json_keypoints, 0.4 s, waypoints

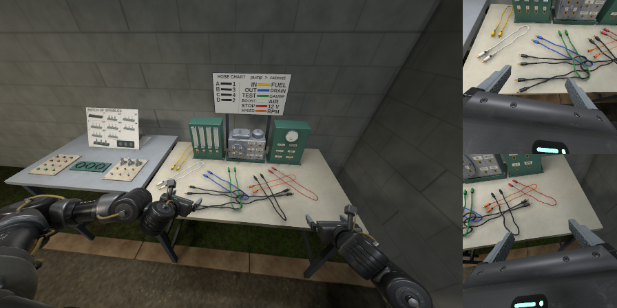R 504 -275 189, 81 -2 -58, 7 -99 14, 110. L 505 276 187, 81 2 -59, -8 -99 -14, 110. Base. Head 10 38. Camera 135 16 733, 78 14 -61, 18 -98 0
{"right": {"points": [407.0, -272.0, 258.8, 499.5, -210.5, 179.5, 509.1, -338.8, 197.8]}, "left": {"points": [407.7, 273.3, 258.1, 499.7, 211.7, 178.2, 509.8, 340.0, 196.8]}, "base": [0.0, 0.0, 0.000], "head": [0.180, 0.655]}

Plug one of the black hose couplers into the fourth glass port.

{"right": {"points": [407.1, -271.8, 258.6, 499.7, -210.5, 179.4, 509.2, -338.8, 197.8]}, "left": {"points": [407.9, 273.2, 258.1, 499.8, 211.7, 178.2, 509.9, 340.0, 196.8]}, "base": [21.3, 0.1, 0.005]}
